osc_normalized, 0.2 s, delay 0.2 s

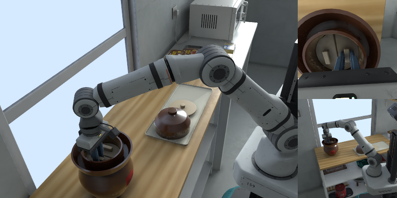R 515 -458 167, 0 0 -100, 98 20 0, 13. Base. Camera 897 75 819, -65 -52 -56, -60 80 -5

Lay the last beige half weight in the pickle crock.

[0.000, 0.000, 0.000, 0.000, 0.000, 0.000, 0.57, 0.000, 0.000, 0.000]
